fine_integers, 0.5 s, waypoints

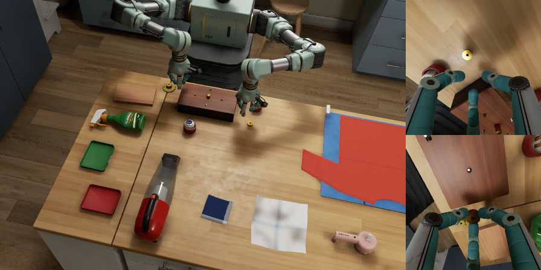R 439 -102 107, 0 0 -100, 70 -72 1, 18, tips 0 -17 146, 15 9 146, -14 9 146. L 500 200 90, 0 0 -100, 99 -15 0, 33, tips 0 25 147, 21 -13 146, -21 -12 146. Base. Camera 1658 226 1439, -59 -10 -80, -22 98 3
43900,-10190,10720,29044,11836,5,1848,0,-1740,14609,1498,869,14596,-1450,887,14561,50011,20041,8958,23776,20531,-84,3271,0,2473,14676,2094,-1254,14641,-2071,-1198,14612,0,0,0

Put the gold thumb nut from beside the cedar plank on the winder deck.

48815,1494,10867,21992,22442,-35,331,0,-541,14006,121,-44,13809,-246,-12,13860,50969,23541,4241,22413,22001,-25,3256,0,2469,14680,2091,-1241,14646,-2067,-1184,14617,2,12,4
